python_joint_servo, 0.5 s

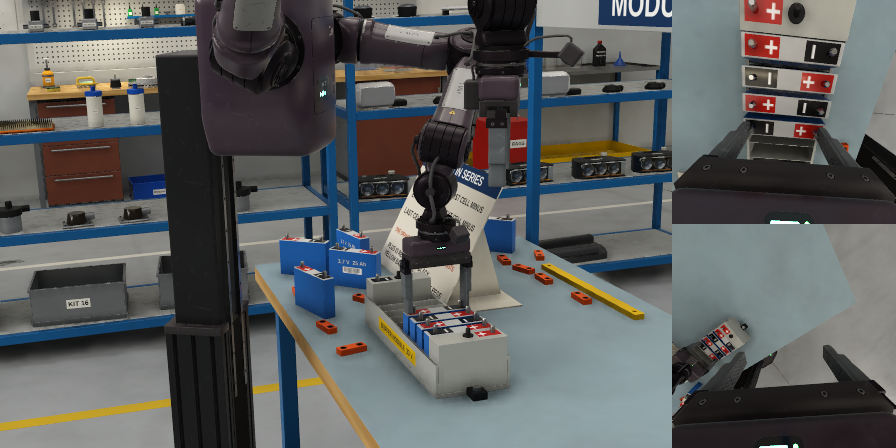R joints 151 55 -147 101 -84 29 121, 454 -381 416, 0 0 -100, 0 -100 0, 110. L joints 84 4 -118 101 -63 -12 -56, 331 -25 106, 0 -1 -100, -88 -48 0, 95. Torso joints 921. Base. Camera 507 -1556 638, -22 95 -24, 98 22 -3
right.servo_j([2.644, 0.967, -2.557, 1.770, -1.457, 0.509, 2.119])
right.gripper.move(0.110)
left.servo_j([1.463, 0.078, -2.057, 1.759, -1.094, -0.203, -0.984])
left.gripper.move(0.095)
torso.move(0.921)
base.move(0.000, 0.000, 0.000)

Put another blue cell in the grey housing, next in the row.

right.servo_j([2.642, 0.965, -2.557, 1.769, -1.457, 0.510, 2.118])
left.servo_j([1.462, 0.078, -2.059, 1.754, -1.093, -0.200, -0.989])
left.gripper.move(0.110)
